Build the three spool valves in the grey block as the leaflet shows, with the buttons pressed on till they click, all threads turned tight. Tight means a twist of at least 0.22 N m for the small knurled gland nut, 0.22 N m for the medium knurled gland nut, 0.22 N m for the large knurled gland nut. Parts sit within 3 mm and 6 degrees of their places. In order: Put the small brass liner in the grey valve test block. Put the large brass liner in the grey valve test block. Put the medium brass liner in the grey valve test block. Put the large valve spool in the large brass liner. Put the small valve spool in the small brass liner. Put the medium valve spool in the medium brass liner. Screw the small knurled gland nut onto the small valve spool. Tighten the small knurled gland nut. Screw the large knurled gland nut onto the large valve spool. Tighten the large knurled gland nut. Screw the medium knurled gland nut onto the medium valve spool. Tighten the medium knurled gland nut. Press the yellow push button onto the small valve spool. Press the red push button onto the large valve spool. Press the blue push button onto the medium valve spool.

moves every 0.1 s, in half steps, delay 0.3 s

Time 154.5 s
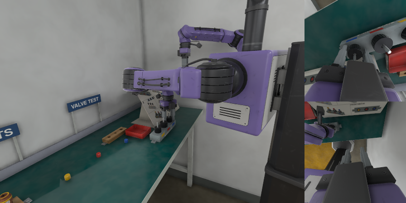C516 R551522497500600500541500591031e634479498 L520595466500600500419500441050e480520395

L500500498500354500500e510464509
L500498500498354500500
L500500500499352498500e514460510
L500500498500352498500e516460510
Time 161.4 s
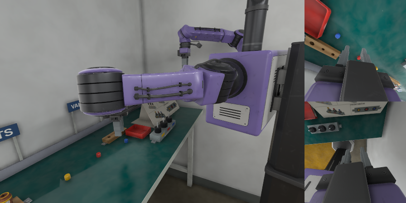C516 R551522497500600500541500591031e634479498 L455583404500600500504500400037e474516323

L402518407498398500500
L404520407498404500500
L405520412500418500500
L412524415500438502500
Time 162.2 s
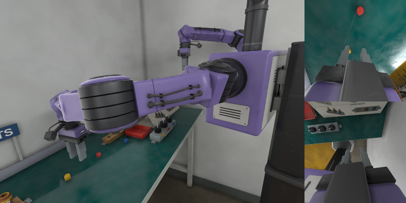C516 R551522497500600500541500591031e634479498 L421590371501600501594500465037e479519312

L496514499
hold
hold
hold
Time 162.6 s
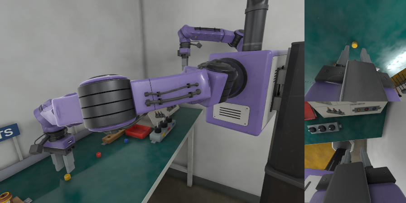C516 R551522497500600500541500591031e634479498 L414595364500600500597499474037e478519314

L500512502
L500522502
L498534501
L498536501
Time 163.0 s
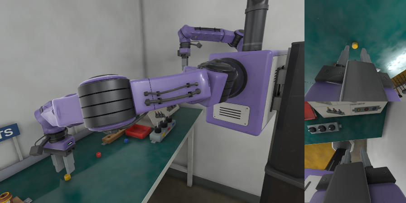C516 R551522497500600500541500591031e634479498 L414596365500600500597500474037e478519314

L500534502
L500526502
L500514500
hold
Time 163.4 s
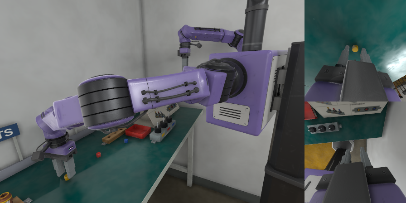C516 R551522497500600500541500591031e634479498 L414602365500600500596500474037e477520316

hold
L502500500502500500472
hold
L500500500
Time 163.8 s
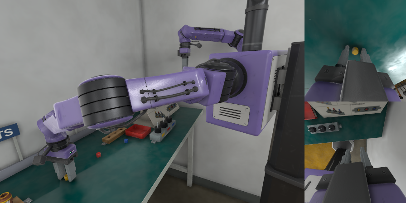C516 R551522497500600500541500591031e634479498 L414605365500600500596500474037e476520317

hold
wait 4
L500490500
L503480503
L519466515500498500500
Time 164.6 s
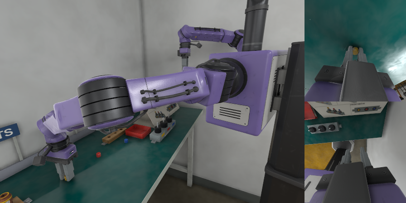C516 R551522497500600500541500591031e634479498 L414605365500600500596500474019e476520317

L538458528500496500500
L564456549500492500500
L582458565498488500500
L596464574499486498500
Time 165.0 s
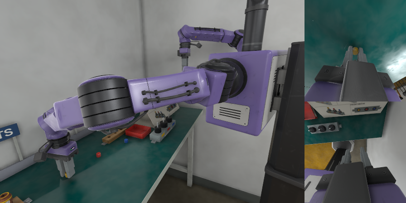C516 R551522497500600500541500591031e634479498 L415601366500600501597500474019e477520316

L602468578500482498500
L604470578500480498500
L604472578500480498500
L604472578500480498500
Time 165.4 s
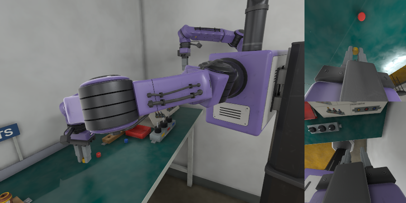C516 R551522497500600500541500591031e634479498 L429594377499600500598501481019e479519312

Re500500500 L603472580500480498500e482494528
L603470580500480498500
L603472580500480498500
L602472578500480498500
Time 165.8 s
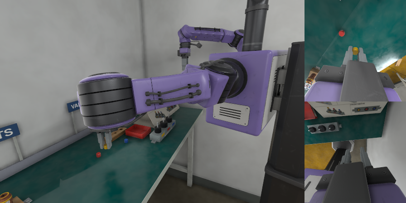C516 R551522497500600500541500591031e634479498 L447589391499600500600501494019e478518314

L602472578500480498500
L602470578500480500500
L602470578500480500500e475470582
L602470578500480500500e478470592
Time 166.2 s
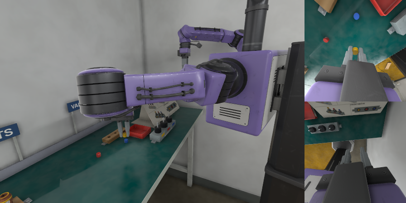C516 R551522497500600500541500591031e634479498 L465584405500600500600500506019e474516321

L602472578500482498500e483470597
L600476577500484498500
L593480572502486499500
L578494559
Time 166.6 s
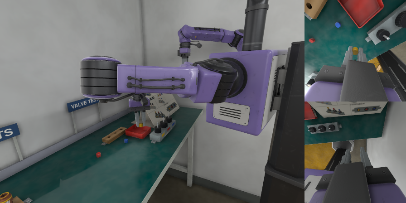C516 R551522497500600500541500591031e634479498 L483579419499600499598501518019e470511336

L559508544500494498500
L532518527
L513522512e499512520
L501518502
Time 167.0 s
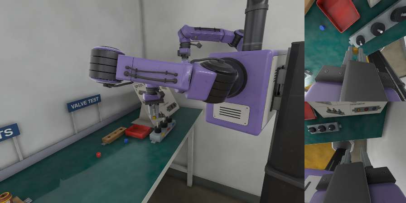C516 R551522497500600500541500591031e634479498 L499576431499600500597501525019e468504353

L498514500
hold
hold
hold
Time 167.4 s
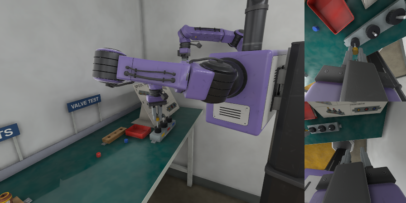C516 R551522497500600500541500591031e634479498 L501579434500600500597500526019e469505359

hold
L502504499
L503506497
L503510497
L500512498
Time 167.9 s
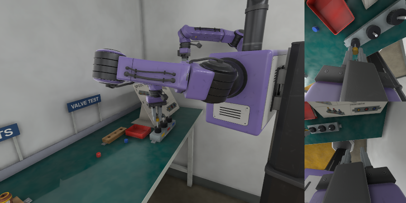C516 R551522497500600500541500591031e634479498 L501580434500600500597500526019e468506359

L500514500
L500514500
L500514500502500500500
L500514500
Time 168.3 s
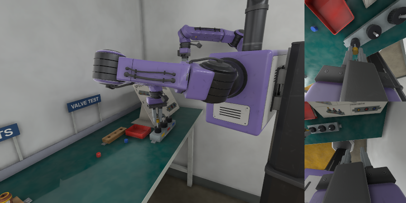C516 R551522497500600500541500591031e634479498 L502582433500600500597500526019e468506359

L500514500
L500514500
L500516500
L500522500
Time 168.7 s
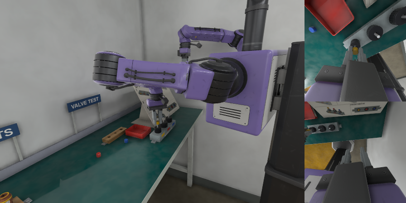C516 R551522497500600500541500591031e634479498 L502584433500600500597500526019e468507359

L500520498498500500500
hold
L499520498
hold
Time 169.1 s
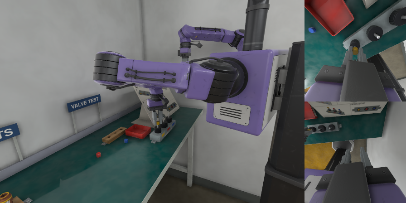C516 R551522497500600500541500591031e634479498 L502585434499600501597500526019e468508359

hold
L498502501500500500500
hold
hold
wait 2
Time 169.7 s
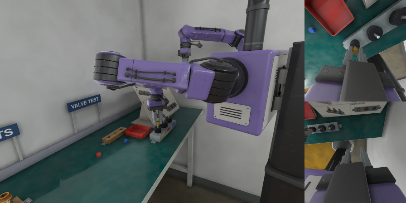C516 R551522497500600500541500591031e634479498 L502585434499600501597500526019e468507359

L500500500500500500500
hold
hold
hold
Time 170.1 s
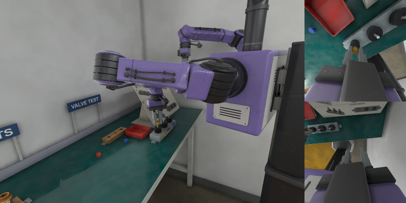C516 R551522497500600500541500591031e634479498 L502585434500600501597500526019e468507359

L500500500500500500530
hold
hold
hold
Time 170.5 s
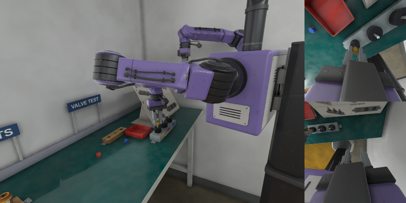C516 R551522497500600500541500591031e634479498 L502585434500600501597500526019e468507359

L500512500
L500542498
L500564498
L500560498498500500500
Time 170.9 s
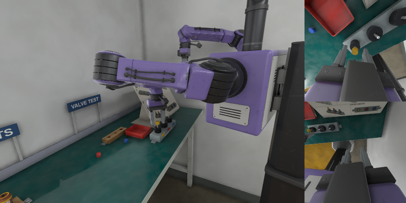C516 R551522497500600500541500591031e634479498 L502585434500600501597500526049e468507360

L498538500500500500476e499522506
hold
L500506500
hold
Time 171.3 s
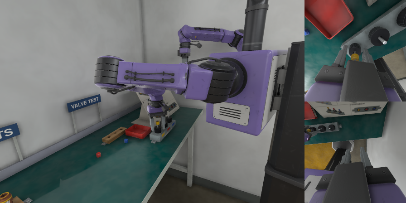C516 R551522497500600500541500591031e634479498 L502594433500600500597500526047e468510361

L500506500500516500500
L500508500500556500500
L500508500500598500500e499520498
L500508500500622500500e496526491
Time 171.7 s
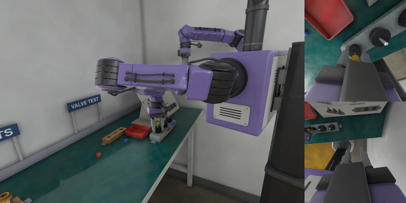C516 R551522497500600500541500591031e634479498 L502594434500600500597500526036e468512362

L500506498500614500500e498526493
L500504498500576500500
hold
L500502500
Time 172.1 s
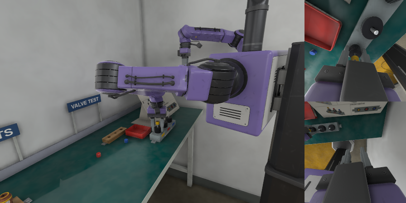C516 R551522497500600500541500591031e634479498 L502595434500600500596500472037e468514361

hold
L500502500500504500500
hold
hold
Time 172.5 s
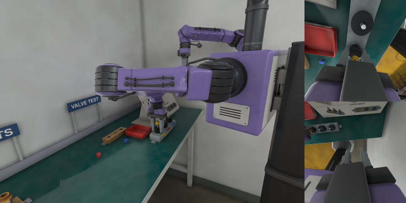C516 R551522497500600500541500591031e634479498 L501595434500600500587500451036e467516360

L500500500500500500500
hold
hold
hold
L500500500500500500512
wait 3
L500498500
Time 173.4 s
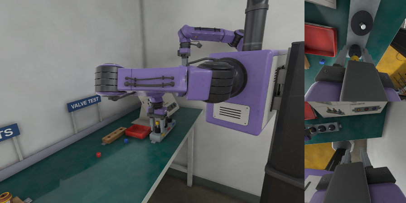C516 R551522497500600500541500591031e634479498 L501595434500600500587500451048e467516360

L500490500500502500500
L500478500
L500464500
L499448498
L495428497500498500500e502468484
L486414492500492500489e503464474
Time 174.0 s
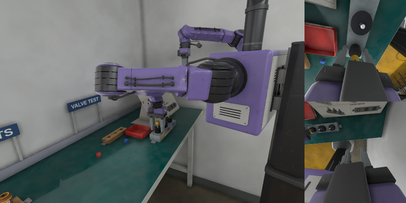C516 R551522497500600500541500591031e634479498 L501594434500600500587500451048e467515360

L458418479500482500500e502468451
L429436463498472500500e503478433
L405472451498466500500e503500418
L395502444498464500500e504516419
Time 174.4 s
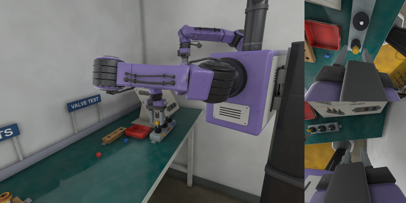C516 R551522497500600500541500591031e634479498 L500582433500600501588500452037e468510357

L389524442500464500500e507526423
L389530442500464500500
L391532443500462502500
L391532443500462502500
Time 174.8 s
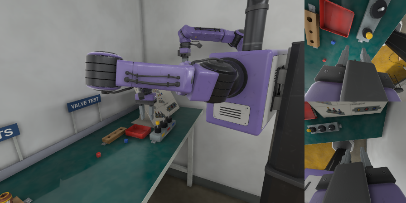C516 R551522497500600500541500591031e634479498 L484576424500600500596500471037e469509340

L391532443498462501500
L389534442500464500500
L391534443500464500500
L391534443500464502500e506520477
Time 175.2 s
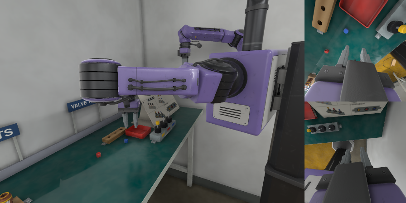C516 R551522497500600500541500591031e634479498 L467580415500600501600500491037e470512332

L396534446500468502500
L405536451500474502500
L427538463500484502500
L449538474500490502500
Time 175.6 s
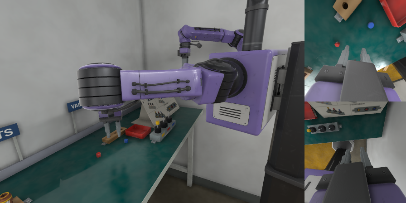C516 R551522497500600500541500591031e634479498 L447586405501600500599499513037e472515326

L474534487
L489526495
L498514500
hold
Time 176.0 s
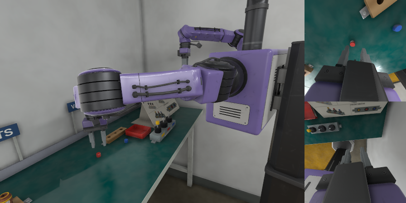C516 R551522497500600500541500591031e634478498 L433593398500600500597500525037e472517326

hold
L502502500
L500510502
L500522502
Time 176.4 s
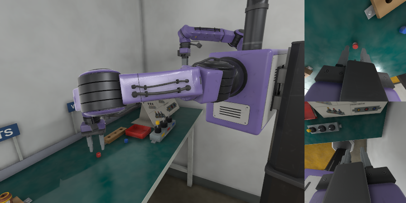C516 R551522497500600500541500591031e634478498 L432597397500600500597500526037e472517327

L500532502
L500536500
L500532500
L500526500
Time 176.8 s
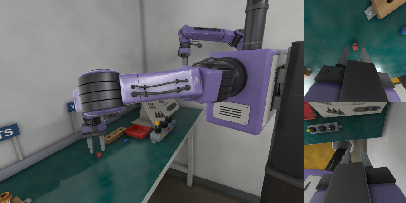C516 R551522497500600500541500591031e634478498 L432599397500600500597500526037e472518328

hold
L500506500
hold
L500500500500500500472
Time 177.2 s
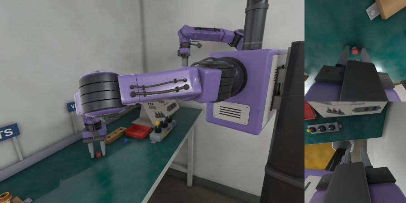C516 R551522497500600500541500591031e634478498 L432604397500600500597500526037e471519329

hold
hold
hold
hold
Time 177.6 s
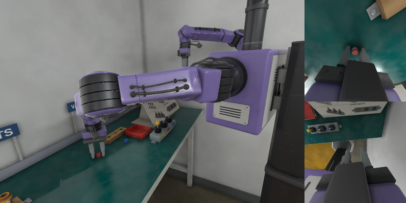C516 R551522497500600500541500591031e634478498 L432605397500600500597500526020e471519329

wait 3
L500490500
L504478501
L518464511
L537454524
L563450543
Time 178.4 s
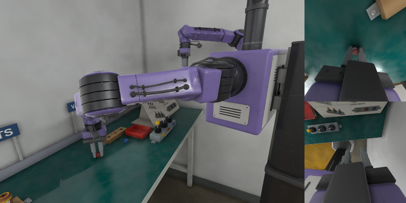C516 R551522497500600500541500591031e634478498 L432604398500600500597500526019e471519329

L586450557e499488506
L601452565e495488519
L604456568e491490527
L604458568e490482541
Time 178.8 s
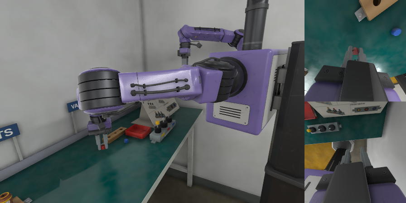C516 R551522497500600500541500591031e634478498 L439596402499600500596501526019e471517328

L606458569e489478545
L606460569
L606458569
L606460569
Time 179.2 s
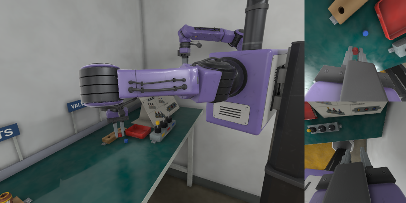C516 R551522497500600500541500591031e634478498 L457588415499600500597501526019e470515333

L604458568
L604458568e502466581
L604458568e507468586
L606458569e512468590
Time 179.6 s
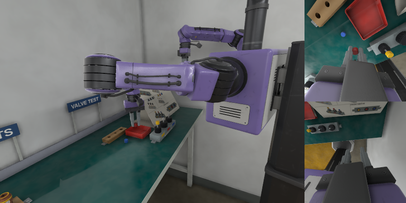C516 R551522497500600500541500591031e634478498 L476581427499600500596501526019e468509343

L606462569e518464591
L602476568e523474595
L594494561
L569520545
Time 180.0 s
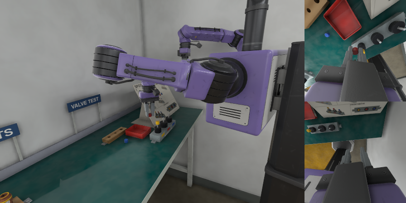C516 R551522497500600500541500591031e634479498 L494574439499600500596501526019e469503358

L542540527
L518544511
L505534503
L500522500
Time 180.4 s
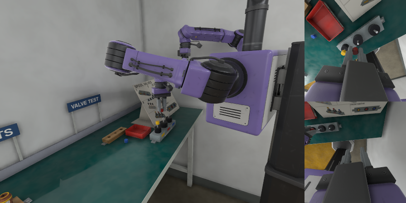C516 R551522497500600500541500591031e634479498 L509574449499600499597501526019e473499375

L500514500
hold
hold
hold
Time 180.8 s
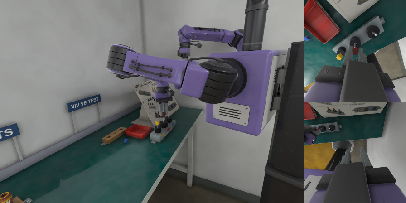C516 R551522497500600500541500591031e634479498 L511579450500600500596500526019e474502378

hold
L500504498
L500506498
L500510498
L500512498
L500514498e496514499
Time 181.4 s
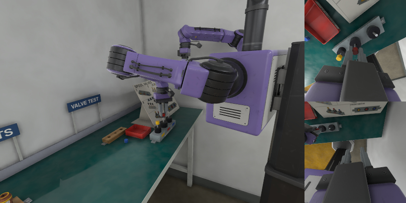C516 R551522497500600500541500591031e634479498 L511580450500600500597500526019e474502378

L500514498
L500514500
L500514500
L500516500
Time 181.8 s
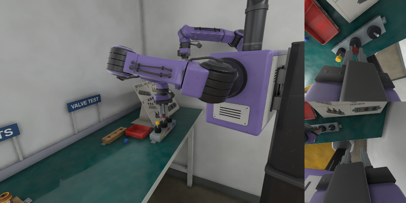C516 R551522497500600500541500591031e634479498 L511582450500600500597500526019e473503378

L500514500
L500516500
L499520498
L499522498
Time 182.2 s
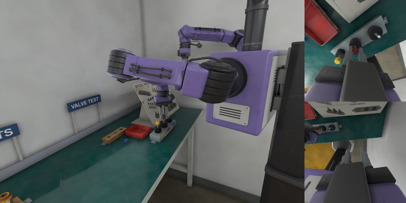C516 R551522497500600500541500591031e634479498 L511584450500600500597500526019e473505378

hold
hold
L498502501500500500500
hold
